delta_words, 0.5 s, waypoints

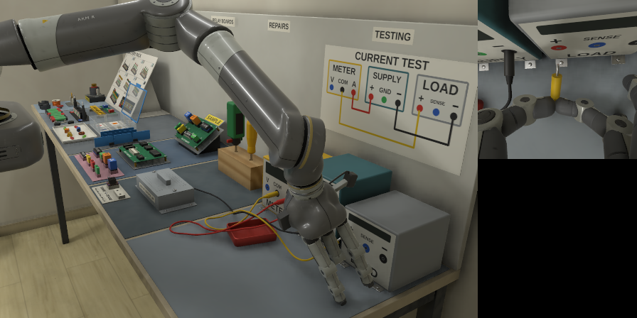R 164 464 723, 27 92 29, 44 15 -88, 0, tips 0 -14 159, 30 94 176, 0 6 161, -30 94 177. Base. Camera 509, 0 35 94, 100 0 0

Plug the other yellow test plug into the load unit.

R right 9 up 2 away 5 tipnear 6 ccw 2 tipleft 13t500517489i500499500m500473480r500499500 B500500500
